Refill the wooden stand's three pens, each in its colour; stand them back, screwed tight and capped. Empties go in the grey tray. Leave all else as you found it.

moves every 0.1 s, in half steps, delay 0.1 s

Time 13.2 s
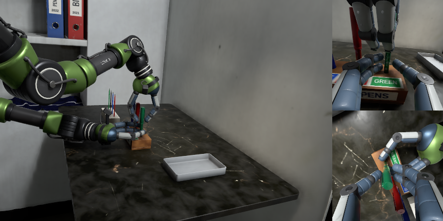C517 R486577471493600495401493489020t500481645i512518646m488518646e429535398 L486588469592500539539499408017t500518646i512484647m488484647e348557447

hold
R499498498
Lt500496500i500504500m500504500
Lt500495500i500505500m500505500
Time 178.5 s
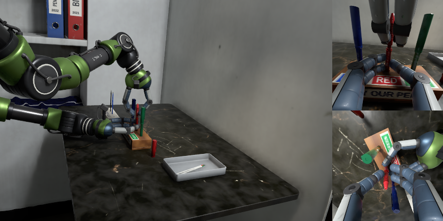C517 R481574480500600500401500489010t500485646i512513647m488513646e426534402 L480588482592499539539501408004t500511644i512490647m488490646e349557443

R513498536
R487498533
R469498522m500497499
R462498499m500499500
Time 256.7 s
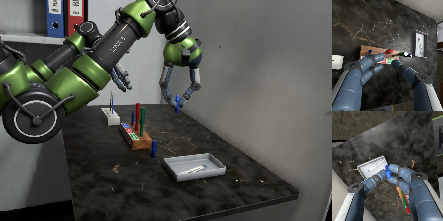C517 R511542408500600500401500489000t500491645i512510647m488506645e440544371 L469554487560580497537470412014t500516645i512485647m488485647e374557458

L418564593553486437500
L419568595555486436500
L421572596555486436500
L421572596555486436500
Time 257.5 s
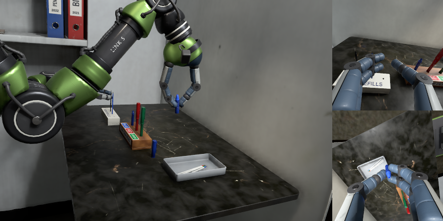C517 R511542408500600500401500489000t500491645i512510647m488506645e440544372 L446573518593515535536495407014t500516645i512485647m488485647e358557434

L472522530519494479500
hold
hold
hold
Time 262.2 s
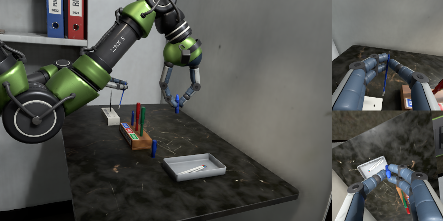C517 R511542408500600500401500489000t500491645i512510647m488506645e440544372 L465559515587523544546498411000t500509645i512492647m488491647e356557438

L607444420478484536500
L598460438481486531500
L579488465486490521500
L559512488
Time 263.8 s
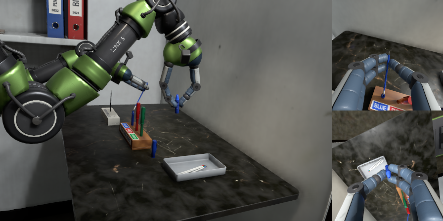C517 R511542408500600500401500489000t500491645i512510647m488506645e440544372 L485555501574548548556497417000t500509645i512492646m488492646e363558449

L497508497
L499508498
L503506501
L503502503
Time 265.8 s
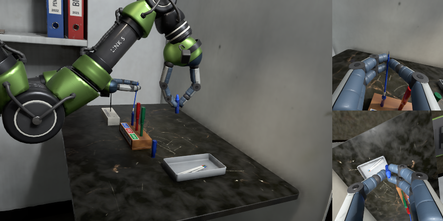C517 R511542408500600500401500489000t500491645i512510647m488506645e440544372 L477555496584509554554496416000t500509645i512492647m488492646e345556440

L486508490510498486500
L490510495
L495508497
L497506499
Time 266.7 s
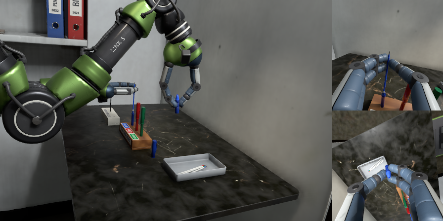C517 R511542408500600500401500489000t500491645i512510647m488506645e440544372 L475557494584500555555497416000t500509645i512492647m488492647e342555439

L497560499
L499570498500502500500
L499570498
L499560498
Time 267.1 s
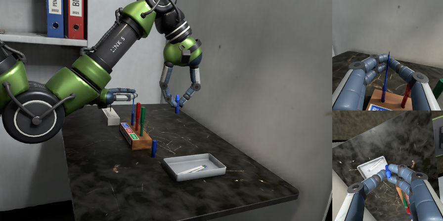C517 R511542408500600500401500489000t500491645i512510647m488506645e440544372 L475564494584500555555497416000t500509645i512492647m488492647e342555439

L497548499
L497536499
L497524499
hold
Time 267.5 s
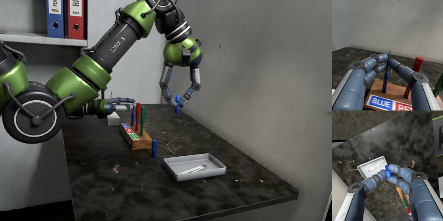C517 R511542408500600500401500489000t500491645i512510647m488506645e440544372 L475573494584499554554497416000t500509645i512492647m488492647e344555439

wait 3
Lt500498499i500502499m500502499
Lt500499500i500501500m500501500
Lt500502500i500498500m500498500
Lt500503500i500497500m500497500
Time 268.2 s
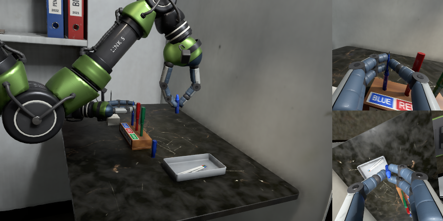C517 R511542408500600500401500489000t500491645i512510647m488506645e440544372 L475574494584500554554497416001t500510645i512492647m488491647e344555440

Lt500504500i500496500m500496500
Lt500507500i500492500m500493500
hold
hold
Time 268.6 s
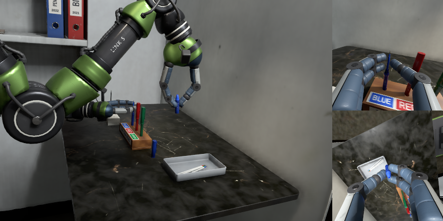C517 R511542408500600500401500489000t500491645i512510647m488506645e440544372 L475575494584500554554497416010t500514645i512488647m488487647e344555440

Li500498500
hold
R493500511 L489498491501496502500
R484504535 L474498479502492506500
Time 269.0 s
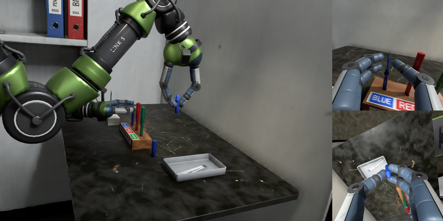C517 R511542408500600500401500489000t500491645i512510647m488506645e440544372 L475575494584500554554497416018t500518645i512483647m488483647e344555440

R471508566 L466508471501490508500
R459510595501500502500 L471526476502492508500
R451512616 L486544490
R446514626 L506556505504502501500
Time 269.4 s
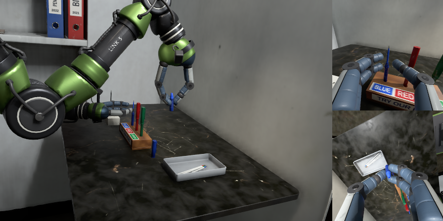C517 R507544418500600500401500490000t500491645i512510647m488506645e438544375 L471576491581502558558500419018t500518645i512483647m488483647e339554439

R445518631 L521556514503506497500
R443518631501500502500 L527552519503508495500
R443516631 L522538518501508496500
R443516631501500502500 L514522510
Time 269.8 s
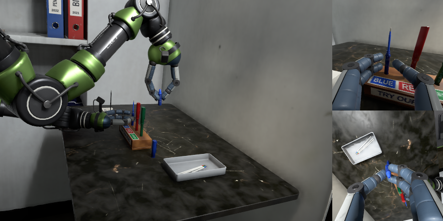C517 R498547441498600500401498490000t500491645i512510647m488506645e435540386 L474586493583500555555500417018t500518645i512483647m488483647e345556441

R443514631
R443514631501500502500
R443514631 L499500498
R443516631501500502500
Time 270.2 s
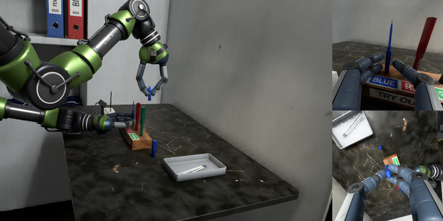C517 R491549459498600499401498490000t500491645i512510647m488506645e433536394 L475587494584500554554500416018t500518645i512483647m488483647e347556441

R443516631
R443516631501500502500
R444516627
R447520617501500502500 L499498498
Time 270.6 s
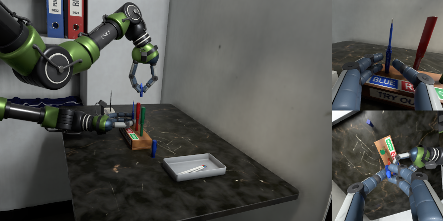C517 R482552483496600499401496490000t500491645i512510647m488506645e430525409 L475587494584500554554500416018t500518645i512483647m488483647e347556441

R457528595
R470538564
R484538535
hold
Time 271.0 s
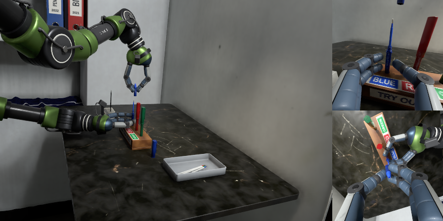C517 R477557495496600498401495490000t500491645i512510647m488506645e429518416 L475587494584500554554500416018t500518645i512483647m488483647e347556441

R497512503
hold
hold
hold
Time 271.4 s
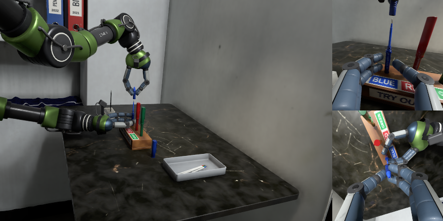C517 R477559497496600499401496490000t500491645i512510647m488506645e428517417 L475587494584500554554500416018t500518645i512483647m488483647e347556441

hold
R501504496499498503500
R501510496497498505500
R501522496
R499534496499500504500
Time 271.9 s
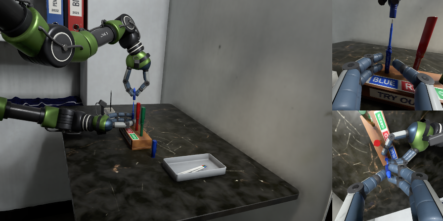C517 R477560496494600498401494489000t500491645i512510647m488506645e429517417 L475587494584500554554500416018t500518645i512483647m488483647e347556441

R499544496
R499548496
R499544496
R499538496
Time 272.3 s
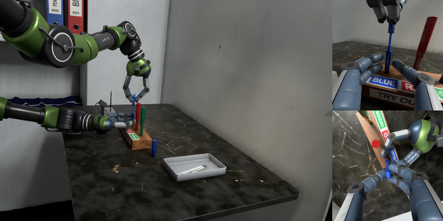C517 R477567496493600498401493489000t500491645i512510647m488506645e429517417 L475587494584500554554500416018t500518645i512483647m488483647e347556441

R497528497
hold
hold
R499498498
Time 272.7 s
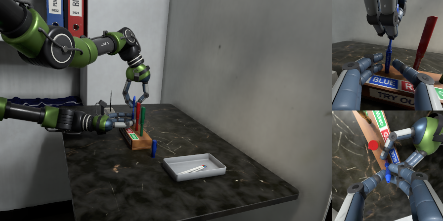C517 R477571496493600498401492489000t500491645i512510647m488506645e429518416 L475587494584500554554500416018t500518645i512483647m488483647e347556441

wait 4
R499496496
hold
hold
hold
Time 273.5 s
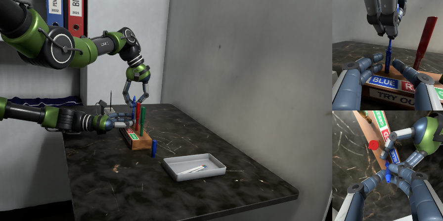C517 R477571496493600498401493489000t500491645i512510647m488506645e429518416 L475587494584500554554500416018t500518645i512483647m488483647e347556441

Rt500502499i500495498
Rt500501500i500498499
Rt500499500i500501500m500501500
Rt500498500i500502500m500503500 Lt500496500i500505500m500505500
Rt500497500i500503500m500504500 Lt500495500
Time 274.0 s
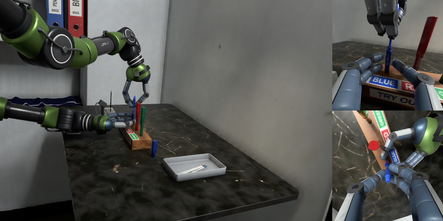C517 R477571496493600498401493489001t500490646i512511647m488506645e429518416 L475587494584500554554500416018t500518645i512483647m488483647e347556441

Rt500497500i500503500m500504500 Lt500495500i500506500m500505500
Rt500497500 Lt500495500i500506500m500506500
Ri500500499m500503501 Lt500495500i500506500m500505500
Lt500499500i500502500m500501500
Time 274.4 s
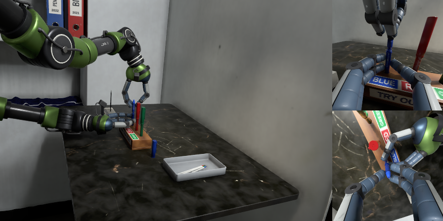C517 R477571496493600498401493489008t500487646i512515647m488510645e429518416 L475587494584500554554500416007t500513646i512489647m488488647e347556441

Rt500499500m500502501 Lt500497498i500502498m500502498
Rm500502501 L499508498
L499516498m500502499
L499516498
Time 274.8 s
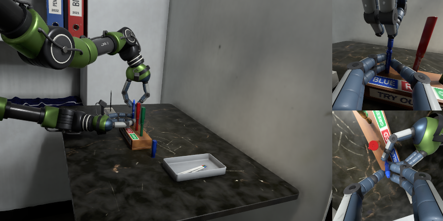C517 R477571496493600498401493489010t500486646i512514646m488512646e429518416 L475588494584500554554500416006t500513645i512489647m488489647e347556441

hold
hold
hold
hold
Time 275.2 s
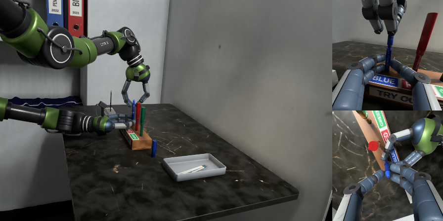C517 R477571496493600498401493489011t500485646i512514646m488513647e429518416 L475588494584499554554500416006t500512645i512489647m488489647e348556442

L497508499498500501500
R501504496501500496500 Lt500495498i500505498m500505498
R502516493503500489500 Lt500489496i500509497m500509497
R494522489503500484500 Lt500485493i500513495m500513495
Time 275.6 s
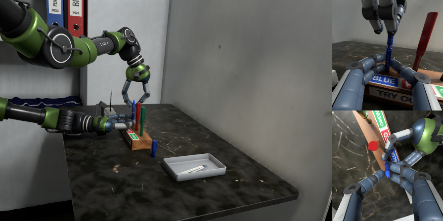C517 R477571496493600498401493489011t500485646i512514646m488513647e429518416 L475589494584500554554501416006t500512645i512489646m488489647e348556442

R480518490
R481510485
R495502477
R516500478 Li500513494m500513494
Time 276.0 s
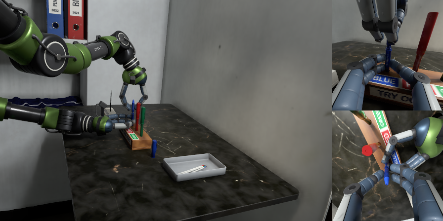C517 R475574495500600499401500489011t500485646i512514646m488513647e426523413 L475589494584500554554501416004t500511644i512489647m488490647e348556442

R534500489
R535498510
R522498529
R500500534
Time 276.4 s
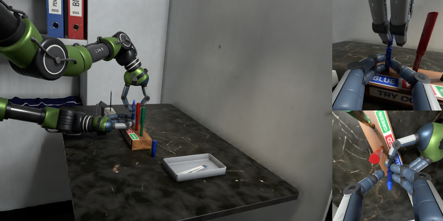C517 R479574493500600499401500489012t500485646i512514646m488516647e427523412 L475589494584500554554501416004t500511644i512490646m488490646e348556442

R477498528m500496498
R466498511502500499500m500497499
R463498489m500499500
R478500469i500499500
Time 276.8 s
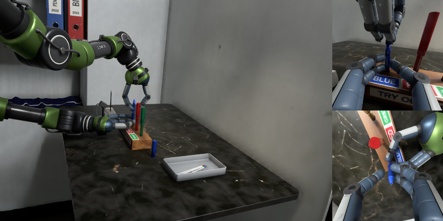C517 R477574497500600499401500489012t500485646i512515647m488513646e427519416 L475589494584500554554501416004t500511644i512489646m488490646e348556442

R498500461 L497508497
R519500467
R535500485
R534498508
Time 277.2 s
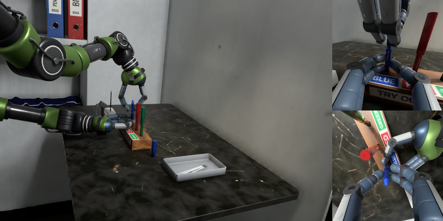C517 R476574493500600500401500489012t500485646i512514647m488513647e425525411 L475589494584500554554501416004t500511644i512490646m488490646e348556442

R522498529
R501498535
R478498530
R466498511
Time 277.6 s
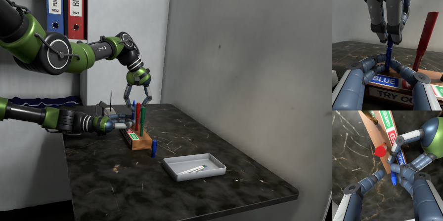C517 R480574495500600499401500489012t500485646i512514647m488515647e428520415 L475589494584500554554501416004t500511644i512490646m488490646e348556442

R463498489
R478498469
R498500461
R519500469
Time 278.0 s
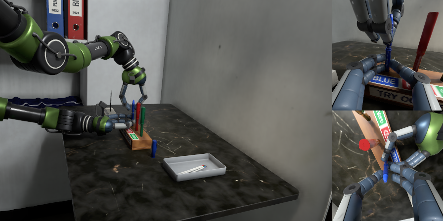C517 R475574496500600500401500489012t500485646i512514647m488514647e425522414 L475589494584500554554501416004t500511644i512489646m488490646e348556442

R535500485
R534498508
R522498529
R501498535m500498499
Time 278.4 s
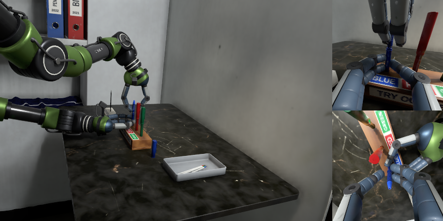C517 R478574493500600500401500489012t500485646i512514647m488515647e427524412 L475589494584500554554501416004t500511644i512490646m488490646e348556442

R477498528
R464498511m500498499
R462498487
R478500469
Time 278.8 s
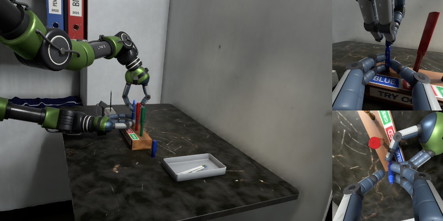C517 R477574497500600500401500489012t500485646i512514647m488514647e427519416 L475589494584500554554501416004t500511644i512489646m488490646e348556442

R500500460
R519500469
R535500485
R534498508
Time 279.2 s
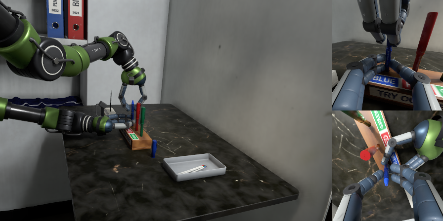C517 R476574493500600500401500489012t500485646i512514647m488513646e425525411 L475589494584500554554501416004t500511644i512490646m488490646e348556442

R522498529
R501498535m500498500
R478498530
R464498511
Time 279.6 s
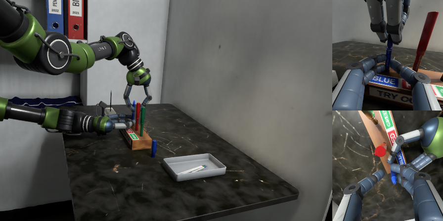C517 R480574496500600500401500489012t500485646i512514647m488515647e428520415 L475589494584500554554501416004t500511644i512490646m488490646e348556442

R463498489 Lt500488495i500515494
R478500469
R499500458
R519500467
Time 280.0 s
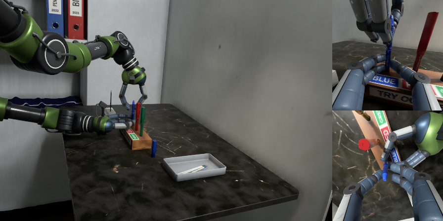C517 R475574495500600500401500489012t500484646i512514647m488513647e425524413 L475589494584500554554501416004t500511645i512490646m488490646e348556442

R534500483 Lt500487494i500512495
R532498509
R522498529
R501498535
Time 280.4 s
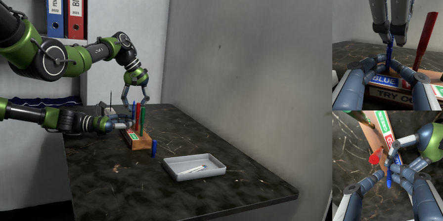C517 R478574493500600500401500489012t500485646i512514647m488515647e427524412 L475589494584500554554501416004t500511645i512490646m488490646e348556442

R480498529
R466498511
R463498489
R476500470
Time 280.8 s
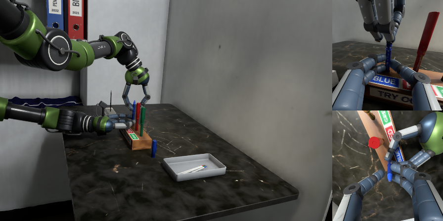C517 R477574497500600500401500489012t500485646i512515647m488514647e427519416 L475589494584500554554501416004t500511644i512490647m488490646e348556442

R498500461
R521500466
R535500485
R534498508
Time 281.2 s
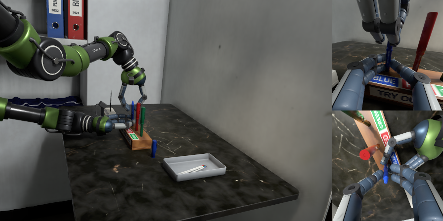C517 R476574493500600500401500489012t500484646i512514647m488514647e425525411 L475589494584500554554501416004t500511644i512490646m488490646e348556442

R522498529
R501498535
R478498530m500497499
R464498511
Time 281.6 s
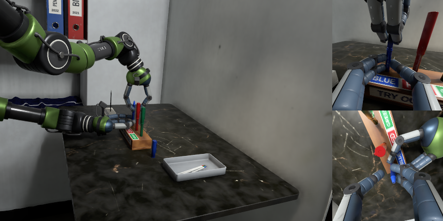C517 R479574496500600499401500489012t500485646i512514647m488514647e428519416 L475589494584500554554501416004t500511644i512490647m488490646e348556442

R463498489
R477500467
R499500458
R521500466
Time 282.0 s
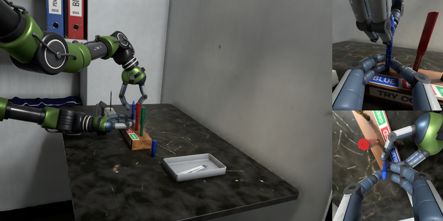C517 R475574495500600500401500489012t500484646i512514647m488513647e425524412 L475589494584500554554501416004t500511644i512490646m488490646e348556442

R535500485
R535498510
R522498529
R503498529
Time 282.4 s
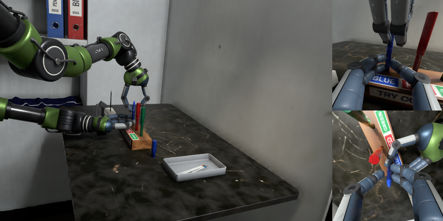C517 R479574493500600500401500489012t500485646i512514647m488515647e428522413 L475589494584500554554501416004t500512645i512491646m488490646e348556442

R487498511
R479498494
hold
hold
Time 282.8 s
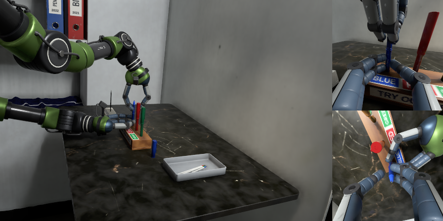C517 R478574496500600500401500489011t500485646i512514647m488513647e427521414 L475589494584500554554501416004t500511644i512490646m488490646e348556442

hold
hold
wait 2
R486500496
R477500493
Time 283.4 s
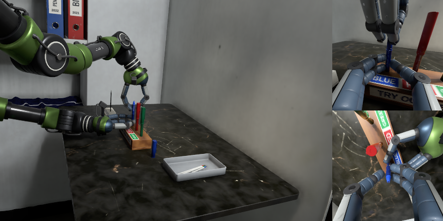C517 R477574495500600500401500489011t500485646i512514647m488513647e426522413 L475589494584500554554501416004t500511644i512490646m488490646e348556442

R484500482
R503498476
R526500481
R537500499t500502499
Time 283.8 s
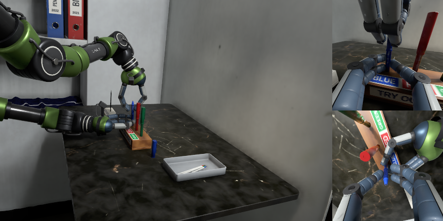C517 R475574493500600500401500489012t500484646i512514647m488513647e425525412 L475589494584500554554501416004t500511644i512490646m488490646e348556442

R529498520t500501500
R513498534
R489498533
R469498522
